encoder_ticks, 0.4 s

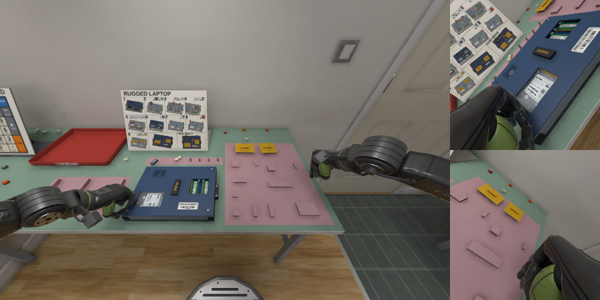R joints 86 79 -85 128 -119 68 -125, 430 -303 909, -1 0 -100, 100 -1 -1, 0, tips 21 44 80, 17 46 124, 6 43 75, -10 41 66, -23 39 59. L joints 40 98 -63 131 61 -35 29, 351 338 823, -1 0 -100, -94 34 1, 0, tips 18 -35 107, 19 -53 108, 6 -44 68, -10 -41 61, -21 -40 55. Torso joints 345. Base. Head 0 42. Camera 104 0 1320, 74 0 -67, 0 -100 0
3026,2946,1081,3508,691,2827,631,0,21,44,80,17,46,124,6,43,75,-10,41,66,-23,39,59,2500,3158,1334,3541,2746,1646,2376,0,18,-35,107,19,-53,108,6,-44,68,-10,-41,61,-21,-40,55,345,0,0,2048,2048,2527

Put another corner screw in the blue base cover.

3026,2946,1081,3508,691,2827,631,0,21,44,81,17,48,125,6,44,75,-10,40,67,-22,38,60,2498,3155,1331,3539,2739,1649,2379,1,17,-37,105,20,-50,107,6,-44,69,-10,-41,61,-21,-40,55,345,0,0,2048,2048,2526
